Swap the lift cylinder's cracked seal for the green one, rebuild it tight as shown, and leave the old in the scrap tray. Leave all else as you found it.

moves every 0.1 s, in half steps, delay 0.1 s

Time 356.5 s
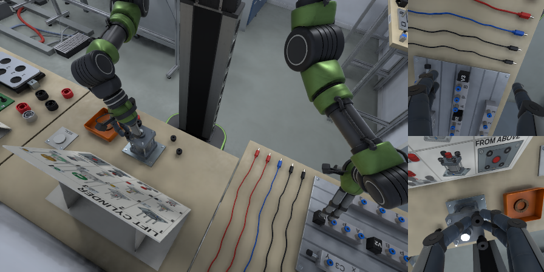C555 R453650352495600503415494552015t500484645i512515646m488516646e448589446 L609646308500600500535500594126t500575645i512426647m488426647e573570371

R502466502t500497500i500504500
R520458502500498500500
R546460505500496500500t500497500i500502500m500501500
R584472505500494500500m500501500
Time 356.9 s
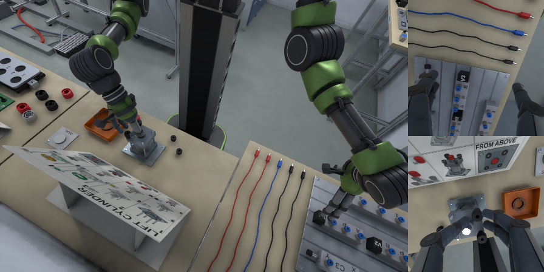C555 R454645352495600503415494552022t500480645i512520646m488520646e448589446 L609646308500600500535500594126t500575645i512426647m488426647e573570371

R612490505500492498500t500498500i500501500
R628514508500492498500m500501500
R630534506500494498500
R622558507498494500500
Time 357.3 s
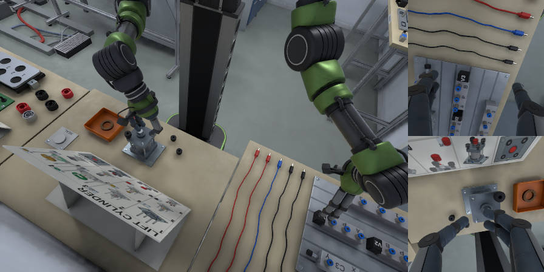C555 R471643352495600503413494549025t500478645i512521647m488521646e451589446 L609646308500600500535500594126t500575645i512426647m488426647e573570371

R608576505498494500500
R586594505498494498500
R562604505
R536594504
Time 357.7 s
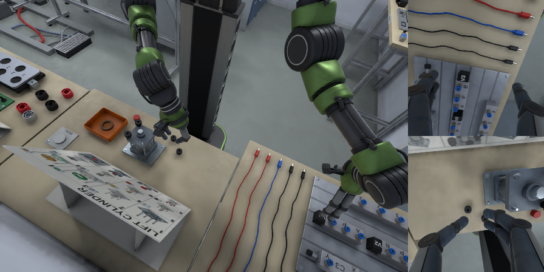C555 R491655353494600503411493546026t500478645i512521647m488521646e456588442 L609646308500600500535500594126t500575645i512426647m488426647e573570371

R516572504498498498500
R504542502
hold
hold
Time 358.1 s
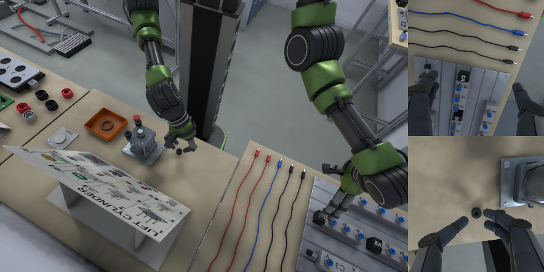C555 R496668353495600503411494544026t500478645i512521647m488521646e458587439 L609646308500600500535500594126t500575645i512426647m488426647e573570371

hold
R498506502
R496514502502502500500
R496526502
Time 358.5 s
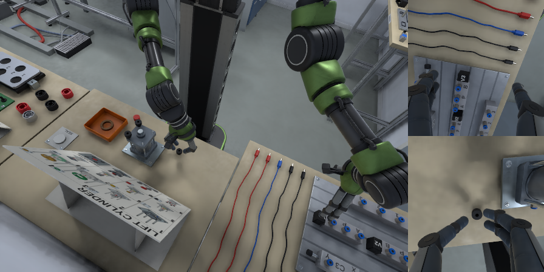C555 R496669353495600502411495544026t500478645i512521647m488521646e458587439 L609646308500600500535500594126t500575645i512426647m488426647e573570371

R498532502
R498524502
hold
hold
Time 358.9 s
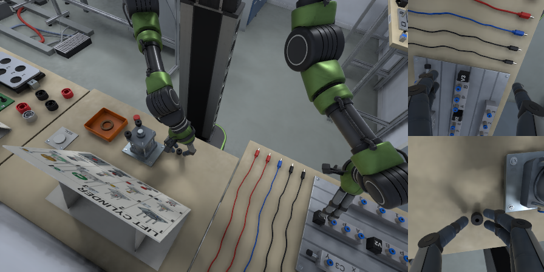C555 R495674353495600504411494545026t500478645i512521647m488521646e458586436 L609646308500600500535500594126t500575645i512426647m488426647e573570371

hold
R500500502t500504500i500496500m500497500
R500502502i500495500m500496500
Rt500504500i500495500
R500500502t500505500i500495500m500496500
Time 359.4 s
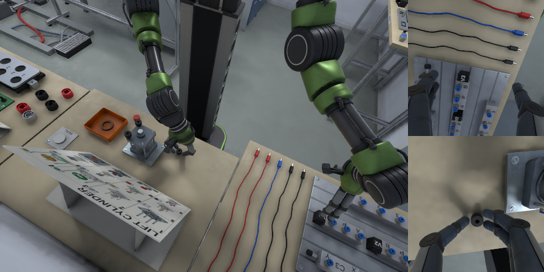C555 R495675353495600503411494545021t500481645i512518647m488519646e458586436 L609646308500600500535500594126t500575645i512426647m488426647e573570371

Ri500495500m500496500
Rt500502500i500495500m500496500
Rt500502499i500498499m500499499
R498494502498498500500t500506497i500496498m500497498
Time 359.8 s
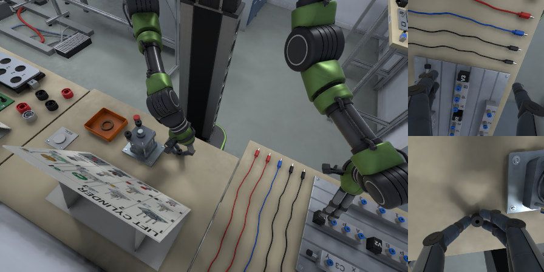C555 R495675353495600503411494545015t500483646i512514647m488516647e458586436 L609646308500600500535500594126t500575645i512426647m488426647e573570371

R494476502498494500500t500511496i500494497m500494498
R488454500500488500500i500493497m500493498
R470424496500480500500i500492497m500492498
R450404489500472500500
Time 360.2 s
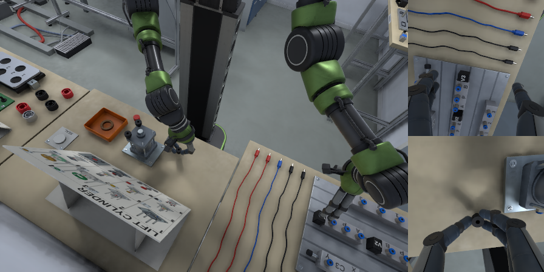C555 R495672353495600503410494542012t500486645i512514646m488516646e458586437 L609646308500600500535500594126t500575645i512426647m488426647e573570371

R426394485500466500500
R412396483500462500500
R400404481502460500500
R396416479502458500500
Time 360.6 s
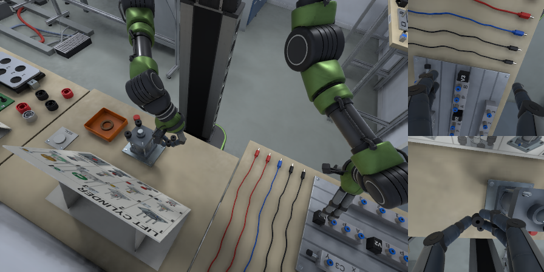C555 R484655350495600501403495525012t500485645i512514646m488516646e454587439 L609646308500600500535500594126t500575645i512426647m488426647e573570371

R408442481502460502500
R428468485500464502500
R454496491500472502500
R476516498502482500500
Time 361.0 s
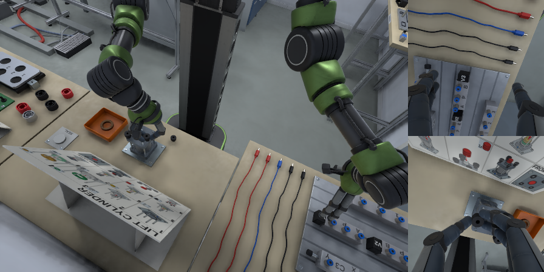C555 R469644347494600500400494502012t500485645i512514646m488516646e451586434 L609646308500600500535500594126t500575645i512426647m488426647e573570371

R490518502
hold
hold
hold
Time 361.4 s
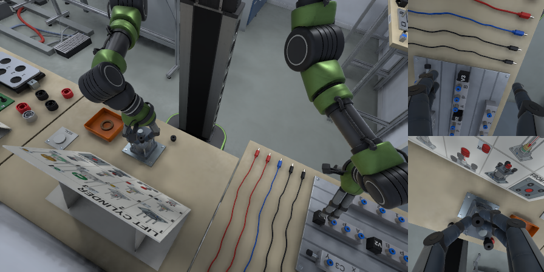C555 R466646346494600500400494494012t500485645i512514646m488516646e450585432 L609646308500600500535500594126t500575645i512426647m488426647e573570371

R500502502
R500504502
R500508502
R500512502
R500514504
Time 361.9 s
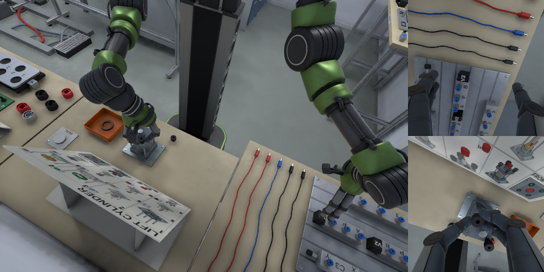C555 R466647346494600500400494494012t500485645i512514646m488516646e450585431 L609646308500600500535500594126t500575645i512426647m488426647e573570371

R498514504
R498510504
hold
hold
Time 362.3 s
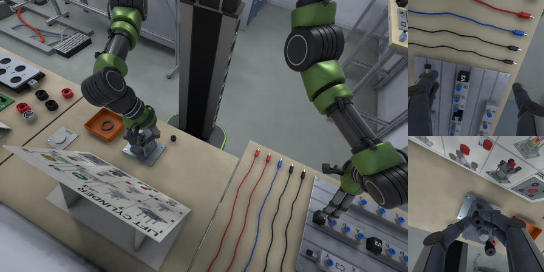C555 R466650346494600500400494494012t500485645i512514646m488516646e450585431 L609646308500600500535500594126t500575645i512426647m488426647e573570371

hold
Rt500504499i500496499m500496499
Rt500501500i500499500m500499500
R500496502t500499500i500502500m500502500
R500492502t500497500i500503500m500503500
R500480502t500496500i500504500m500504500
R500466504498502500500t500495500i500506500m500505500
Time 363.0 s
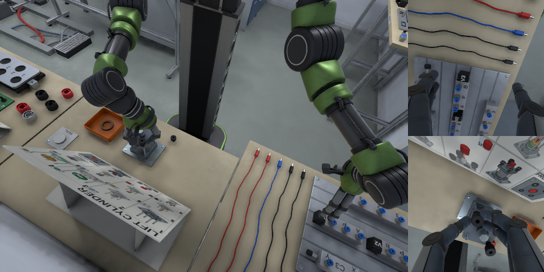C555 R466649346494600500400494494018t500483645i512516647m488518647e450585431 L609646308500600500535500594126t500575645i512426647m488426647e573570371

R508458512498510500500m500503500
R520460524500520500500i500503500
R541472543500530500500t500499500
R559490559500538500500t500499500
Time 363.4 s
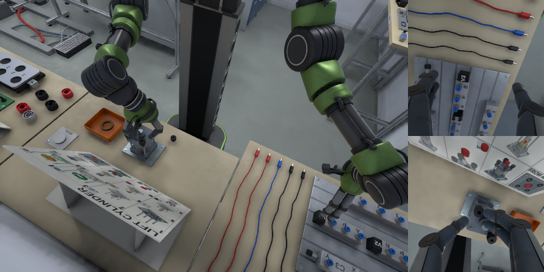C555 R468643348494600500400494501026t500478645i512521647m488521647e450586434 L609646308500600500535500594126t500575645i512426647m488426647e573570371

R573514571500542500500
R577536575500542500500
R573562571498540500500
R563584563498536500500
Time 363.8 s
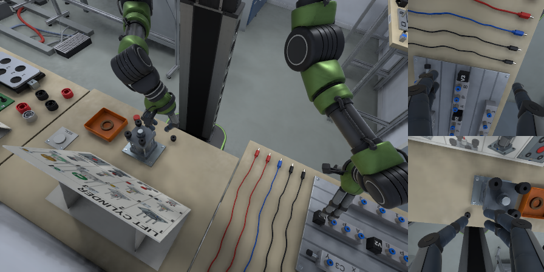C555 R481646359494600502403493525027t500478645i512521647m488521647e452589447 L609646309500600500535500594126t500575645i512426647m488426647e573570371

R545600549498530500500
R530602532500524500500
R516588518500516498500
R508566510498510498500
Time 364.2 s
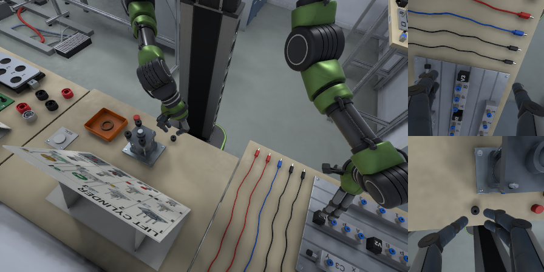C555 R489662367494600503409493542027t500477645i512522647m488521647e452590454 L609646308500600500535500594126t500575645i512426647m488426647e573570371

R502536506
R500514504498502500500
hold
hold
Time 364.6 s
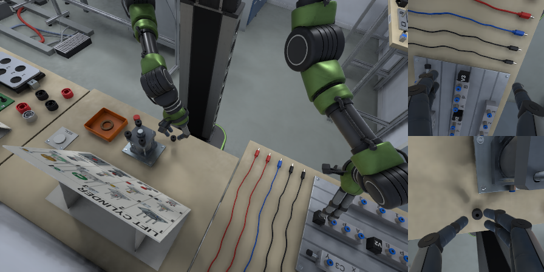C555 R489669367494600503411494545027t500477645i512522647m488521647e453590454 L609646308500600500535500594126t500575645i512426647m488426647e573570371

hold
R496506502
R496514500
R496526500
R498532502
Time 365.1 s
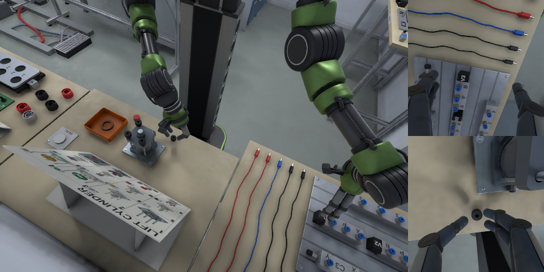C555 R489670367494600503411493544027t500477645i512522647m488521647e453590454 L609646308500600500535500594126t500575645i512426647m488426647e573570371

R498524502
hold
hold
R498500504
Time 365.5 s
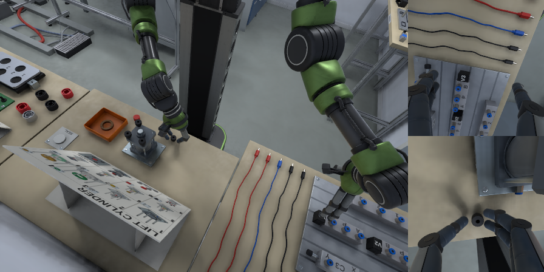C555 R489674367494600503411494545027t500477645i512522647m488521647e453590452 L609646308500600500535500594126t500575645i512426647m488426647e573570371

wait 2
R500500502t500505500i500495500m500495500
R500502504
Rt500505500i500495500m500495500
Rt500505500i500495500m500495500
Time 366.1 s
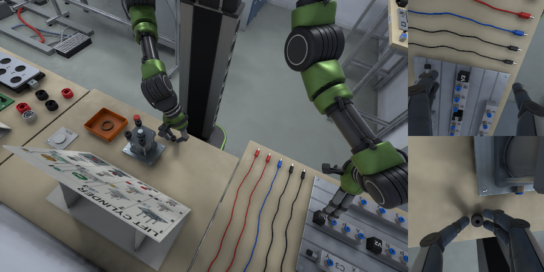C555 R489675367494600502411494545020t500481645i512518647m488518647e453590452 L609646308500600500535500594126t500575645i512426647m488426647e573570371

R498498502t500505500i500495500m500495500
R498494502t500500499i500495500m500499500
R498476502500504500500t500503499i500498499m500497499
R494452500500510500500t500507497i500496498m500494498
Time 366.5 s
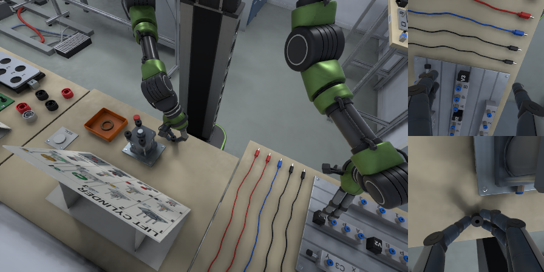C555 R489675367494600502411494545015t500483646i512514647m488516647e453590453 L609646308500600500535500594126t500575645i512426647m488426647e573570371

R486420494500518500500t500511496i500494497m500492497
R474394488500526498500t500508497i500495498m500494498
R458382479500534500500t500508497i500494498m500493497
R446384473500540500500t500509497m500492497
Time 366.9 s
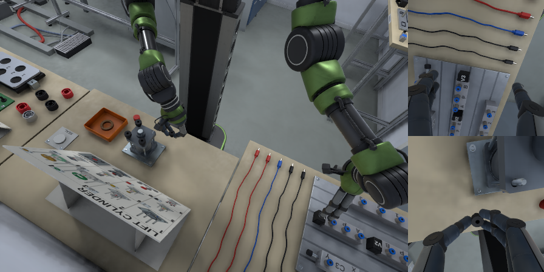C555 R487663366495600503415494552013t500485645i512514647m488515647e452590456 L609646308500600500535500594126t500575645i512426647m488426647e573570371

R438400467500544500500t500510496i500492497
R436422467500546500500m500491497
R446452473500542500500
R460480480500534502500
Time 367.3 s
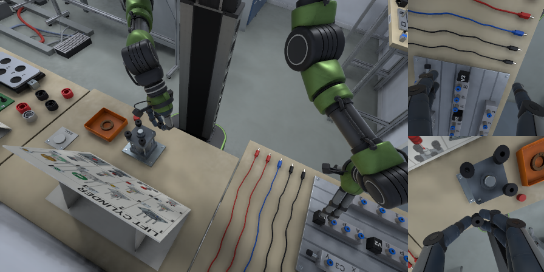C555 R477646361496600504431494572012t500485645i512514647m488515647e451590457 L609646308500600500535500594126t500575645i512426647m488426647e573570371

R476506490500524502500
R486522496500516502500
R494520502
R498512502
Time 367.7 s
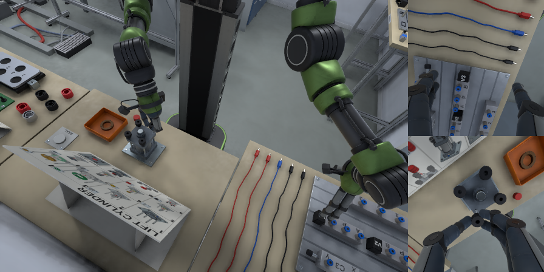C555 R472645358496600505444494583012t500485645i512514646m488515647e451590456 L609646308500600500535500594126t500575645i512426647m488426647e573570371

hold
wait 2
R498500502
R496502504
R496508504
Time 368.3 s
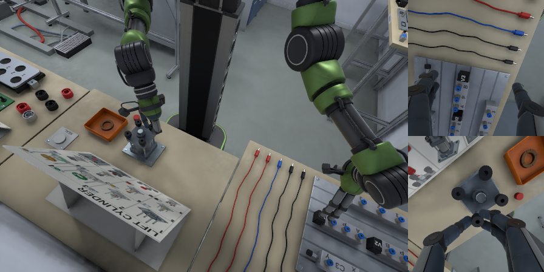C555 R472646358496600505445494583012t500485645i512514646m488515647e451590456 L609646308500600500535500594126t500575645i512426647m488426647e573570371

R498512504
R498516502
R500516502
hold
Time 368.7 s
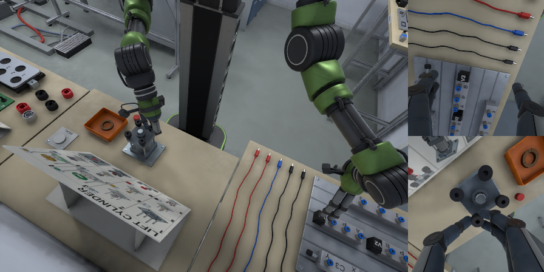C555 R471648358496600505445494583012t500485645i512514647m488515647e451590456 L609646308500600500535500594126t500575645i512426647m488426647e573570371

hold
R498500502
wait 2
Rt500505499i500496499m500495499
R498496502t500501500i500500501m500499500
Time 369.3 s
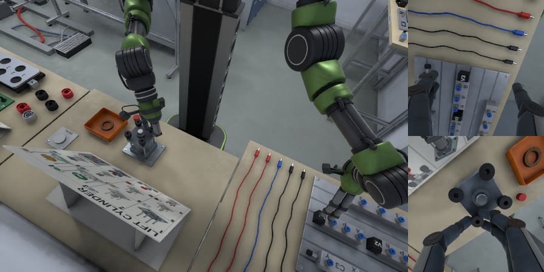C555 R472650358496600505445494583012t500485645i512514646m488515647e451590456 L609646308500600500535500594126t500575645i512426647m488426647e573570371

R498494502t500499500i500502500m500501500
R498492502t500498500i500503500m500503500
R498476502t500497499i500504499m500504499
R498462504t500495499i500506499m500505499
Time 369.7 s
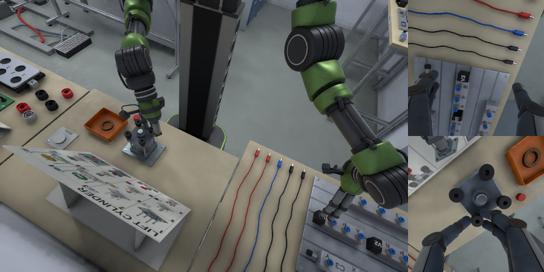C555 R471649358496600505445494583017t500483645i512516647m488518647e451590456 L609646308500600500535500594126t500575645i512426647m488426647e573570371

R500464504t500496500i500505500
Rm500502500
hold
Rt500499500
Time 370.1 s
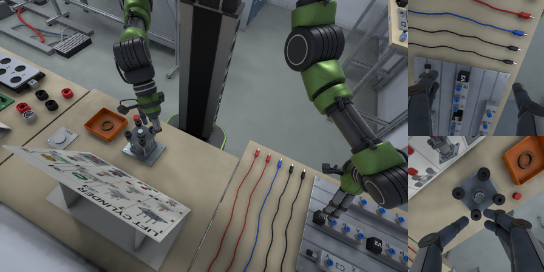C555 R472644358496600505445494583026t500478645i512521647m488522646e451590456 L609646308500600500535500594126t500575645i512426647m488426647e573570371

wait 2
R498496504500488498500t500508500i500495500m500492500
R496492504500472498500t500510500m500490500
R490488508500450498500t500504500i500495500m500495500
R482486512500430496500t500504500i500495500m500495500
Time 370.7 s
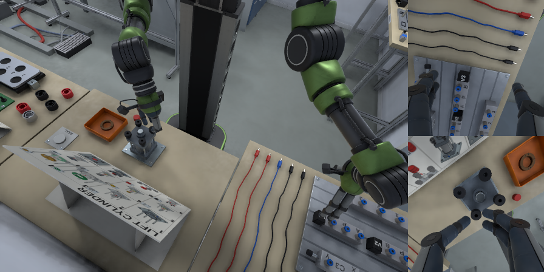C555 R471644358496600505440494580016t500484645i512518647m488516647e451590455 L609646308500600500535500594126t500575645i512426647m488426647e573570371

R476486516498418496500i500495500
R472488518498410494500t500503499i500498499m500498499
R472490520500408494500t500510496i500493497m500492497
R470492518500408494500t500502499i500498499m500498499
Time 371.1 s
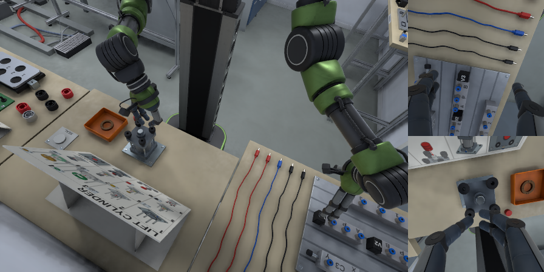C555 R468642360496600503411496546008t500487645i512513647m488512646e450590453 L609646308500600500535500594126t500575645i512426647m488426647e573570371

R470496518500408496500t500505498i500494499m500495499
R472500518500410496500t500508497i500492498m500493498
R476504516500414496500t500507497i500493498m500494498
R482508514500422496500t500493503i500505502m500506502
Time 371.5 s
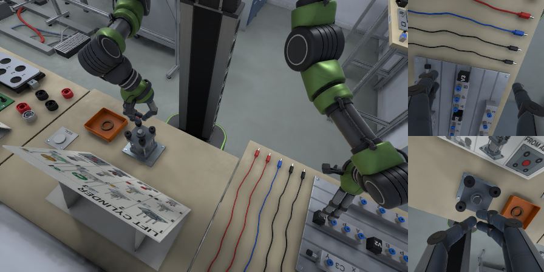C555 R463641363498600501400498493000t500495642i512507645m488506644e449589448 L609646308500600500535500594126t500575645i512426647m488426647e573570371

R488516510500444498500t500491504
R494522506502466498500
R498518504502484500500i500502501
hold
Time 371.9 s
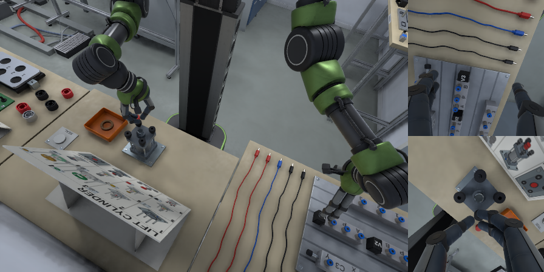C555 R461643364500600500410500457005t500488645i512511646m488511646e449588443 L609646308500600500535500594126t500575645i512426647m488426647e573570371

hold
hold
R498512500498550500500
R498524500496600500500
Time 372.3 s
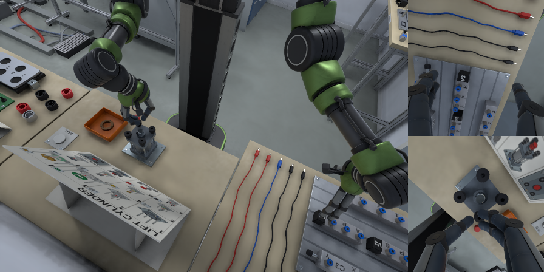C555 R461645365500600501411500454007t500487645i512511647m488511646e449588443 L609646308500600500535500594126t500575645i512426647m488426647e573570371

R498522500498636500500
R498514502498648500500
R500512504498650498500m500501502
R500512506498650498500
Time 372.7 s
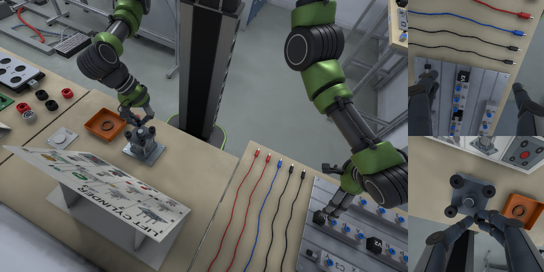C555 R460647363499600500402499519006t500487645i512511647m488511645e449590453 L609646309500600500535500594126t500575645i512426647m488426647e573570371

R502512506498642498500m500502503
R502510506498634498500m500503504
R506502506496578498500m500504504
R508488508498496498500m500505505
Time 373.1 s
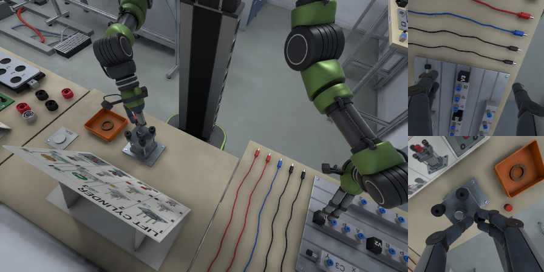C555 R459647363498600501449498586006t500487645i512512647m488509644e450590464 L609646308500600500535500594126t500575645i512426647m488426647e573570371

R510480508498424498500m500507505
R510480506500380498500m500508504
R506486504498360498500i500497499m500504501
R502494504500352498500m500499498
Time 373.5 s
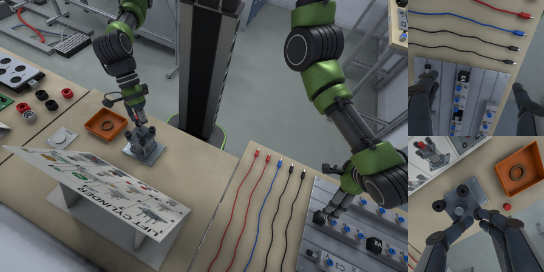C555 R460645364499600501431499573008t500487645i512512647m488513649e450591463 L609646308500600500535500594126t500575645i512426647m488426647e573570371

R498498504500348498500
R498504502500348498500i500500499m500498498
R498510504502378496500i500501500
R500518502502466496500i500501500
